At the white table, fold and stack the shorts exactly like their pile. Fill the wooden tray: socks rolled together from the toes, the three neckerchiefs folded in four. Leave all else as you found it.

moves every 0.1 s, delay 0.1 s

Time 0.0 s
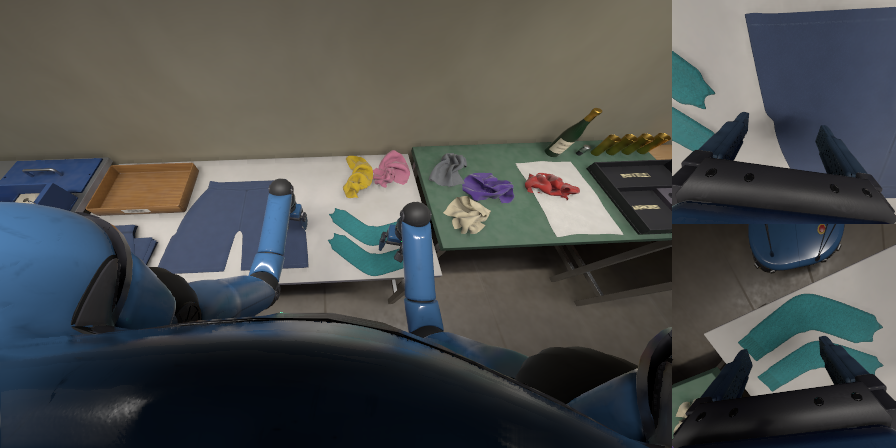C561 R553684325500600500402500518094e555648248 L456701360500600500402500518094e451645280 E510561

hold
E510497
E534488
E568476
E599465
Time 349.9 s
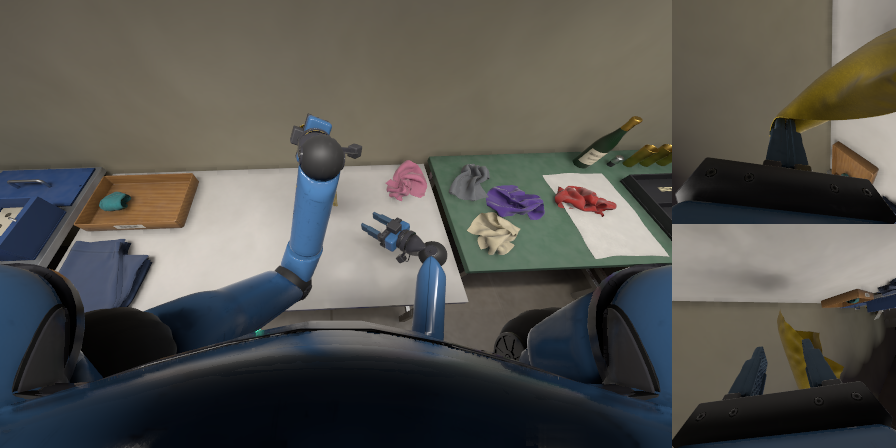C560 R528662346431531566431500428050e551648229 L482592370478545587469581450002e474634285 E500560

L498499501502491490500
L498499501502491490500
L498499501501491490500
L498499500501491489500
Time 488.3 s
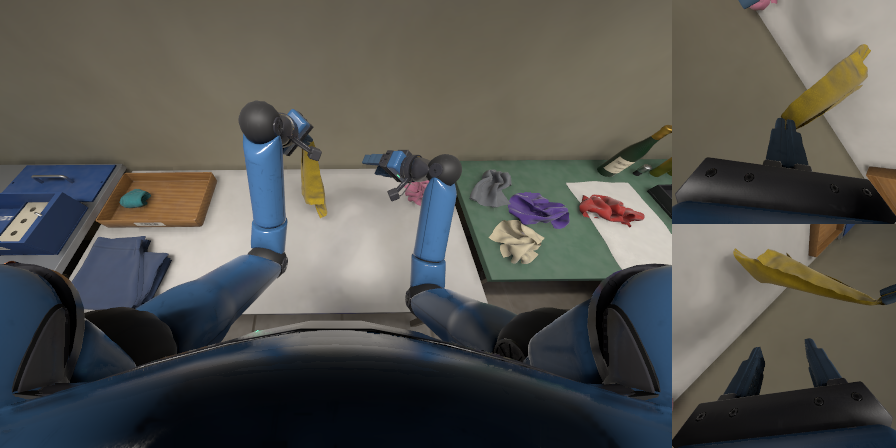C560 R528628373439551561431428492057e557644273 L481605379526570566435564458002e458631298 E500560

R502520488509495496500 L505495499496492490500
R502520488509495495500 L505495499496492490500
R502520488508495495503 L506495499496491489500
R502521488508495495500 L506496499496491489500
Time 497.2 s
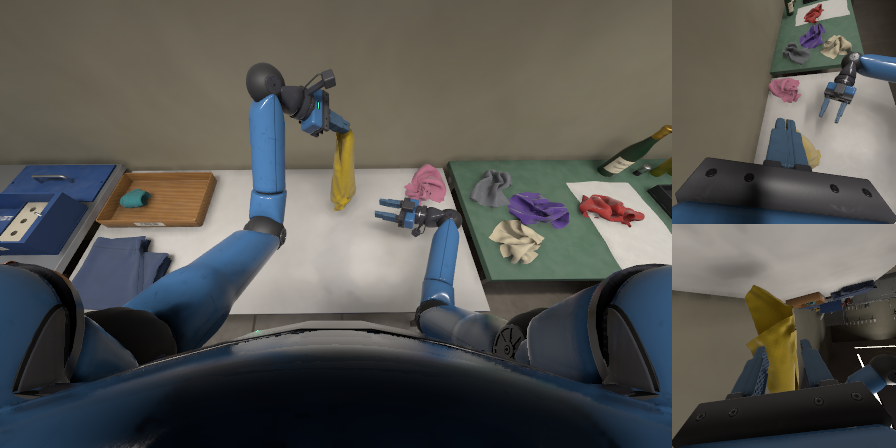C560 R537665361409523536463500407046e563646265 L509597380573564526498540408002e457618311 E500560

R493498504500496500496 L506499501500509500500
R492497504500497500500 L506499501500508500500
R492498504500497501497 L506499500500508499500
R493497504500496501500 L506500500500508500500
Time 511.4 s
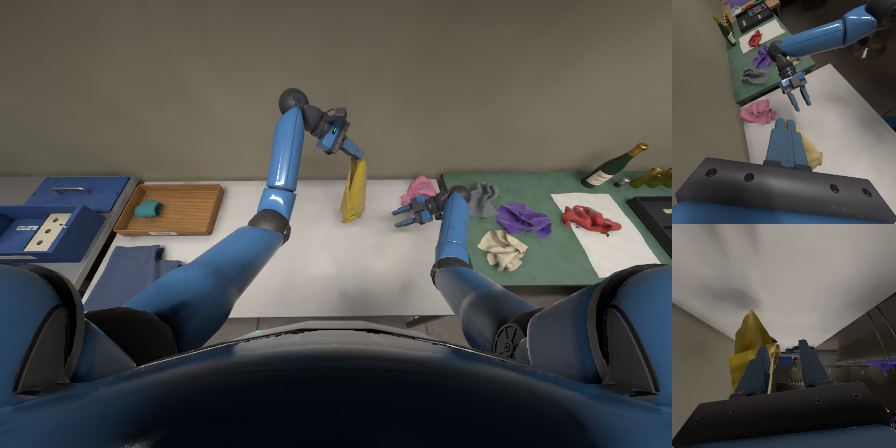C560 R558686361424564497517515403041e574634290 L520620376577563489456540419002e461617312 E500560

R504500505502492495500 L510501493500504500500
R504500505502492495500 L510501492500504500500
R504500506502493495500 L510501492500504500500
R503500506502493495500 L509501493500504500500
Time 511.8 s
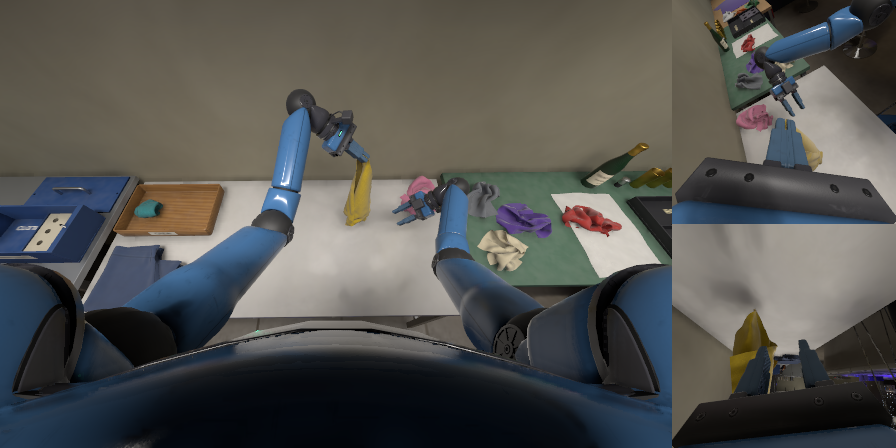C560 R560686362429570490529517406041e574630295 L525620373576563485451540422002e463616311 E500560

R503499507503492495500 L510501493500504500500
R503500507503492495500 L510501492500503500500
R503500508502492495500 L510501492500503500500
R503500508502492495503 L509502493500504500500
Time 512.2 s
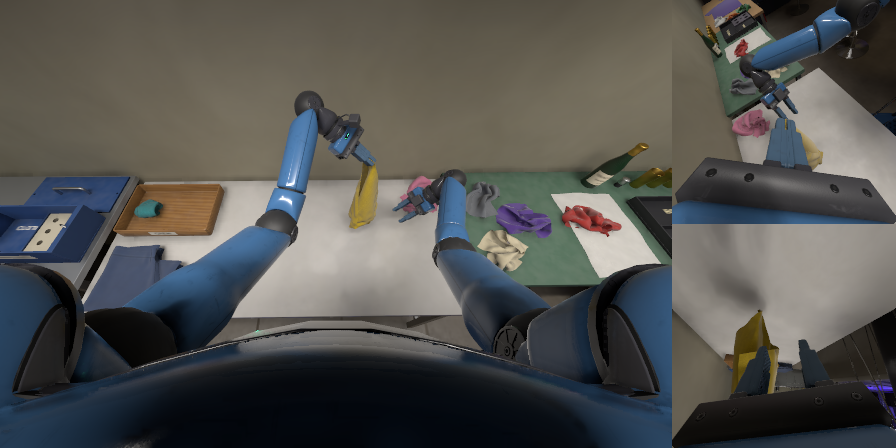C560 R561686365435575486540518410041e574627299 L528621371575563481448540425002e465616311 E500560

R503500508503493495500 L509501493500504500500
R502500508503493495500 L509501493500504500500
R502499508502492495500 L509501494500504500500
R502500507502492495500 L508501494500504500500
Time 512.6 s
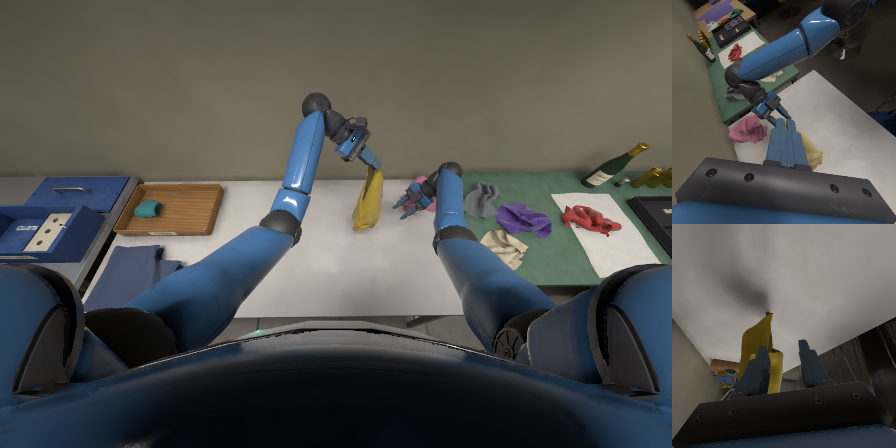C560 R563687369444580481553517417044e573620307 L533622367574563476443540428002e468615311 E500560

R502500508503492495500 L507501494500504500500
R501500507503492495500 L507500494500503500500
R501499506503493496500 L506500495500503500500
R501499505502493496500 L505500496500504500500
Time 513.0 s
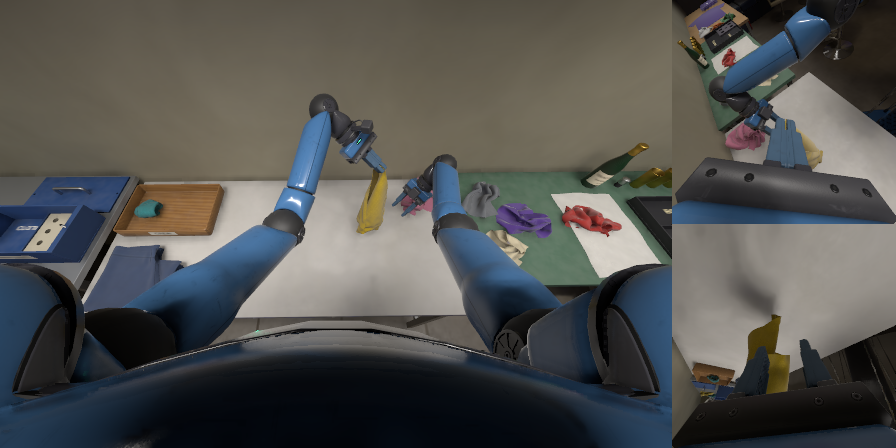C560 R563687373452585478564516425044e572616311 L536622365572563473439540431002e470615311 E500560

R501500504502492495500 L504500497500504500500
R501500504503492495500 L504500497500504500500
R500500503503493495500 L503500498500504500500
R500500502502493495500 L501500498500503500500
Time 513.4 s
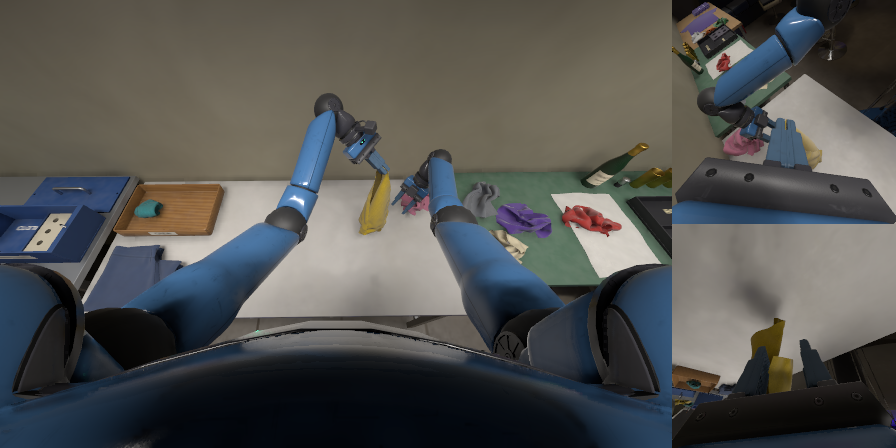C560 R564687375461589476573514433044e570614313 L538622364570563468435540435002e472612312 E500560

R500500500 L500500499501502500500
hold
hold
hold
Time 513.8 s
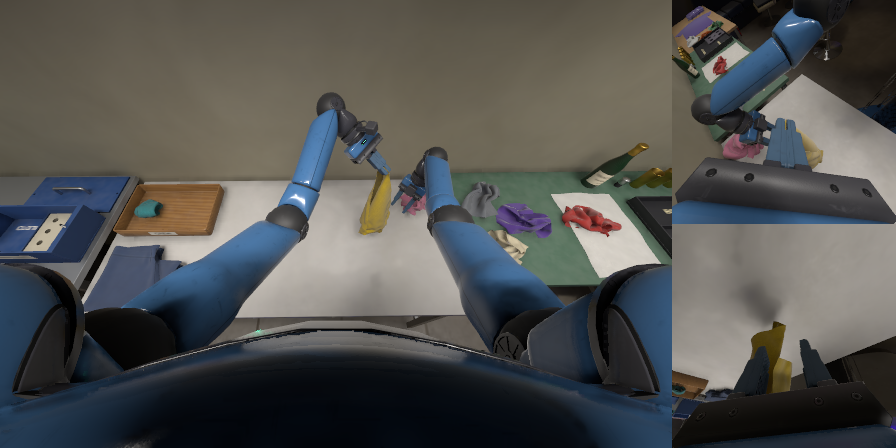C560 R564687375465590475577512437044e569614314 L538623364570564467433540437002e472612312 E500560

hold
hold
hold
hold
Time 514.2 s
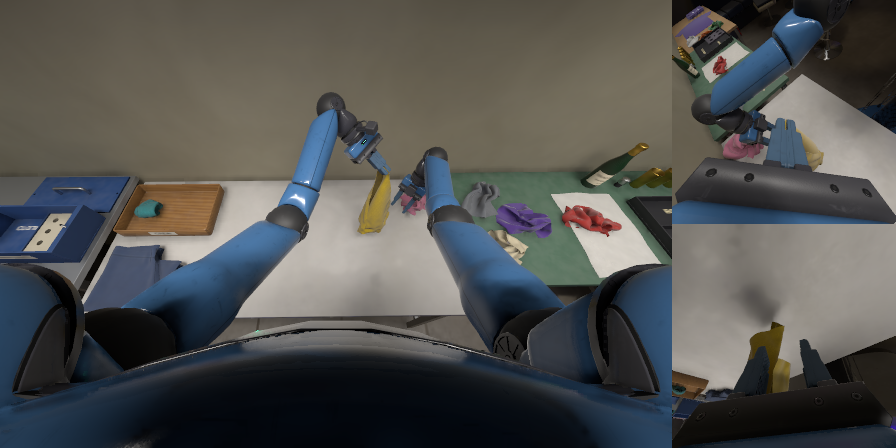C560 R564687375465590475577512437044e569614314 L538623364570564467433540437002e472612312 E500560

hold
hold
hold
hold
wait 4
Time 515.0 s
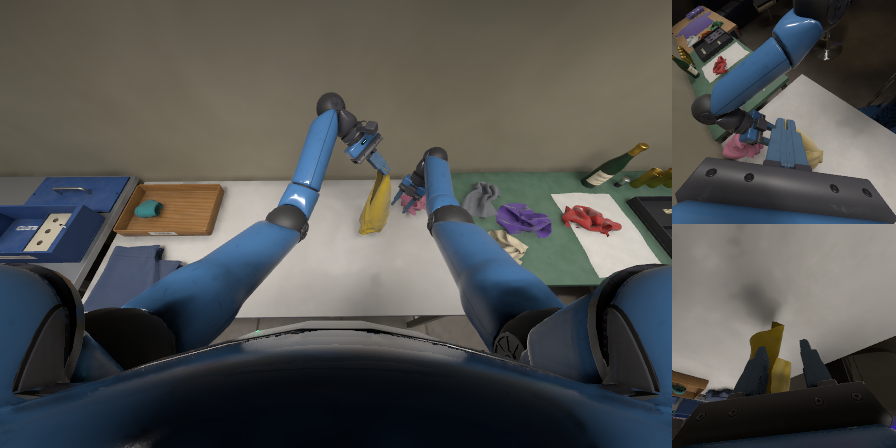C560 R564687375465590475577512437044e569614314 L538623364570564467433540437002e472612312 E500560

hold
hold
hold
hold
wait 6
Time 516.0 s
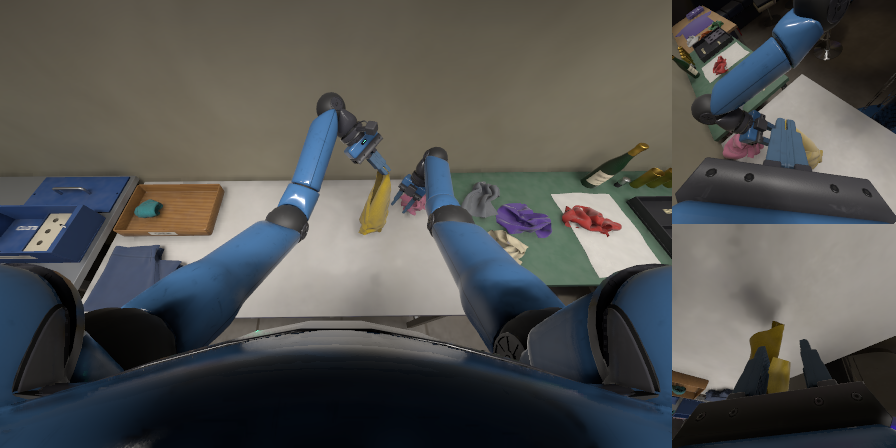C560 R564687375465590475577512437044e569614314 L538623364570564467433540437002e472612312 E500560

hold
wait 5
R499500500501498500500
R497500500
R495501500501498499500
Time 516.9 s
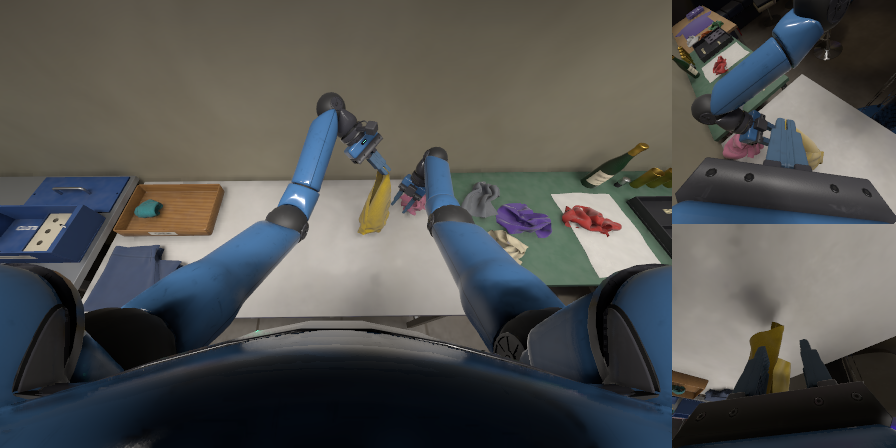C560 R563687375465590475578513438044e569614313 L538623364570564467433540437002e472612312 E500560

R494501500501498499497
R492502501501498500500
R491502501501498500500
R492502501501497499500
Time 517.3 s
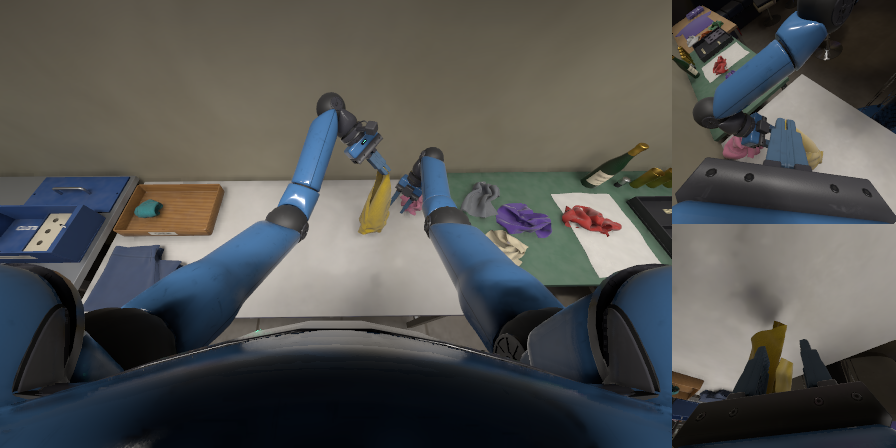C560 R561688375467591475580513441041e567615313 L538623364570564467433540437002e472612312 E500560

R492502501501497499500
R492502500501498500500
R493502500501498500500
R495502499 L500499499
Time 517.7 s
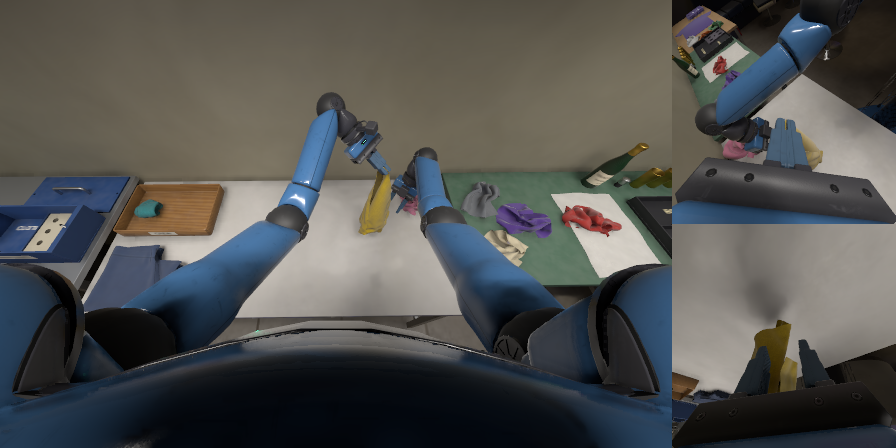C560 R557689376468592475582513444041e565615313 L538623364570564467433540437002e472612312 E500560

R496502497500499500497
R496502495499499500500
R496502494498499500500
R496502492498499499500
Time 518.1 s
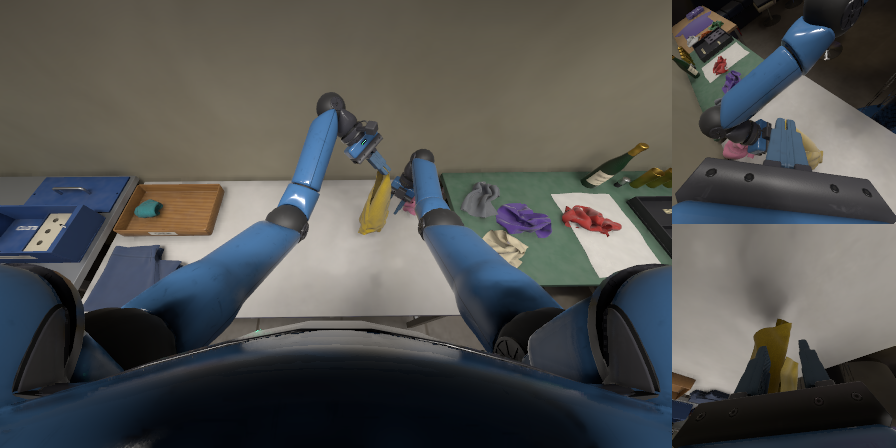C560 R555690374469592474583513446041e563616313 L538622363570564467433540437002e472612312 E500560

R496502491
R497502491499499500500
R497502490498499500500
R497501491498499500500
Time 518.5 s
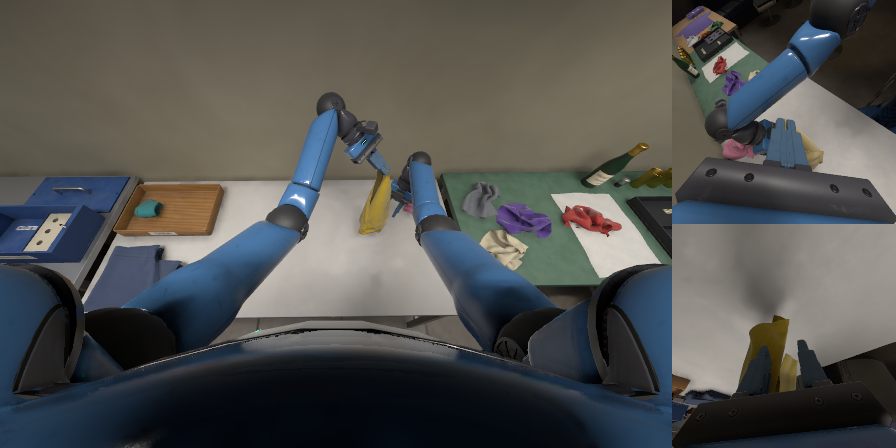C560 R554691371470591472584511446038e562620309 L538622363570564467433540437002e472612312 E500560

R498501493499499500500
R499501495499499500500
R499501497498499500497
R500500499499499500497
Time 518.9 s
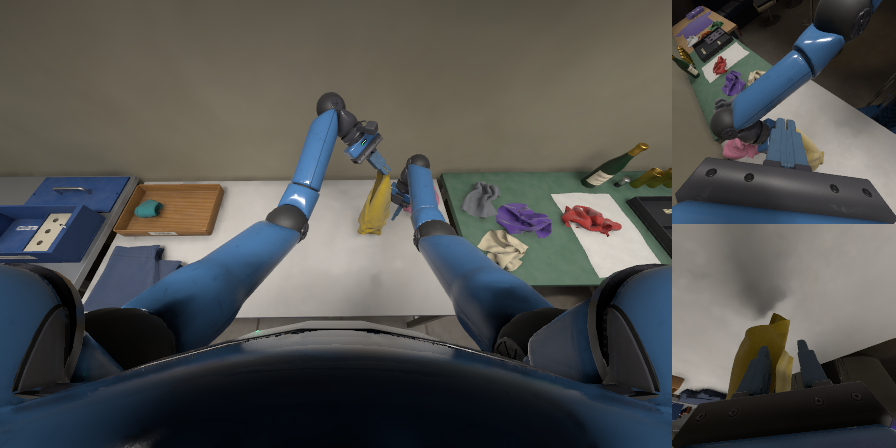C560 R553692368471591469585510447038e562621308 L538622363570564467433540437002e472612312 E500560

R500499500500500500497
R500499499500500500497
hold
hold
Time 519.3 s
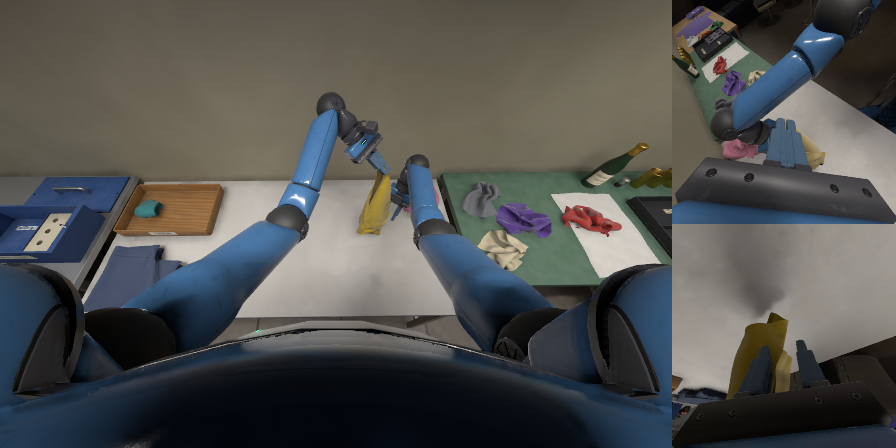C560 R553692368471590469585509448035e562621308 L538622363570564467433540437002e472612312 E500560

R500500500
hold
hold
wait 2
R500500499500500500495
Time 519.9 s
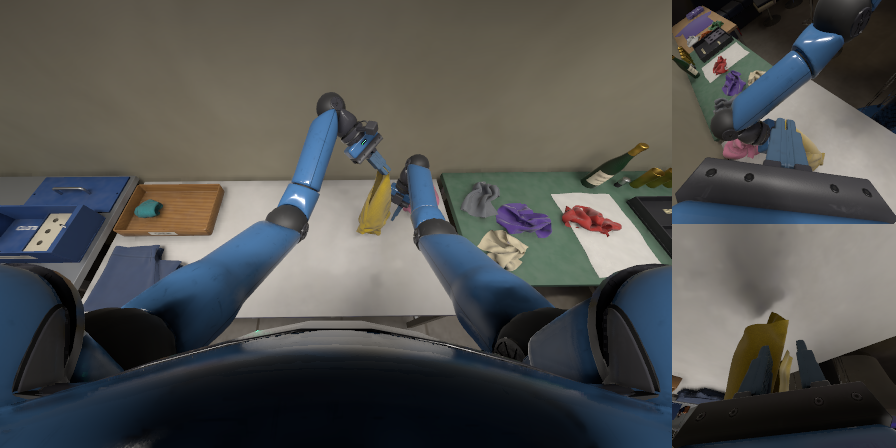C560 R553692368471590469585509448035e562621308 L538622363570564467433540437002e472612312 E500560

R500501498500500500490
R500502498
R500502499
hold
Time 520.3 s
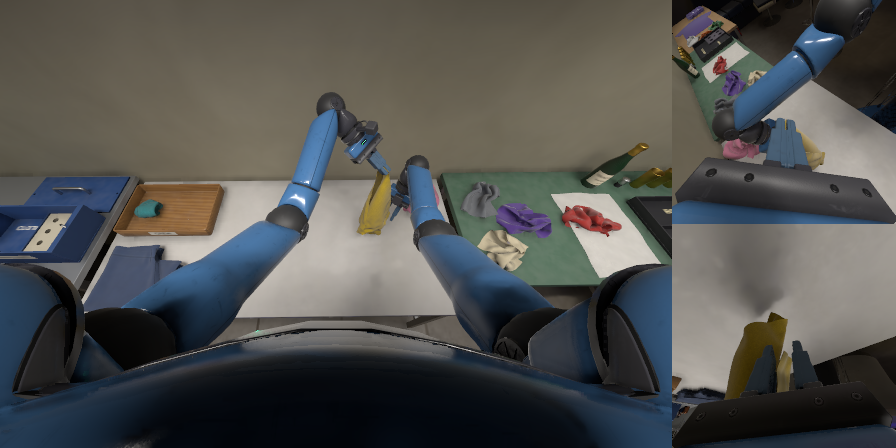C560 R553693367471590469585509448025e562621308 L538622363570564467433540437002e472612312 E500560

hold
R500500499500500500492
hold
hold
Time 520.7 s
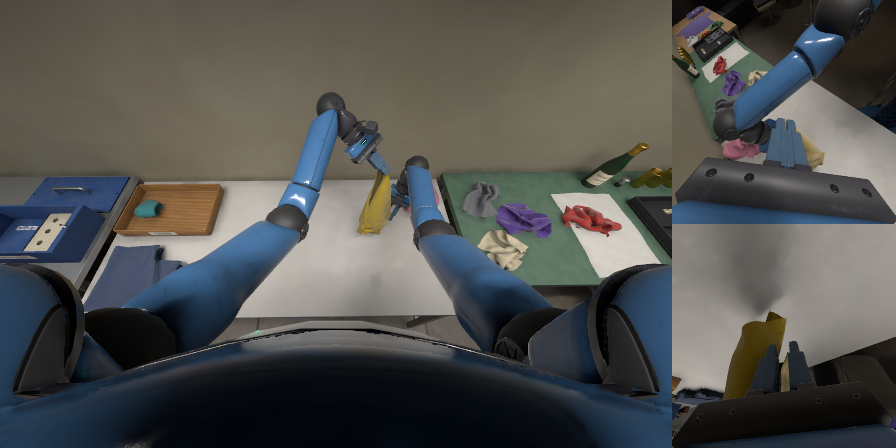C560 R553693367471590469585509448017e562622308 L538622363570564467433540437002e472612312 E500560

R500499500500500500492
hold
hold
hold
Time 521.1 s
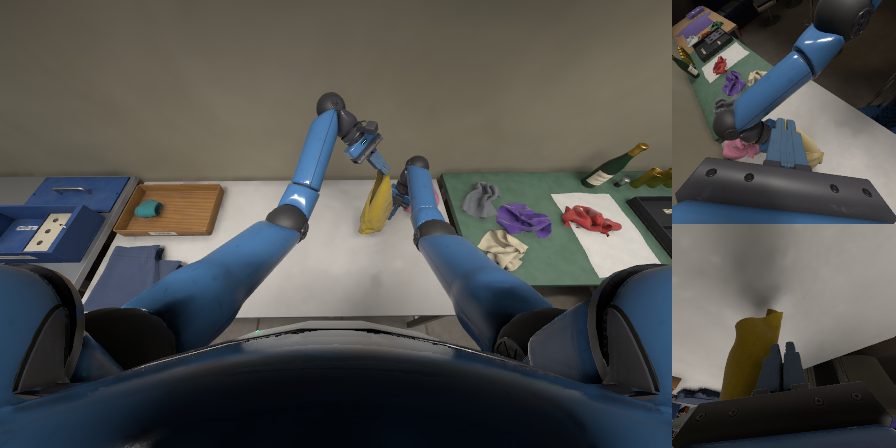C560 R553693367471590469585509448008e562622308 L538622363570564467433540437002e472612312 E500560

R500500500500500500495
hold
hold
hold
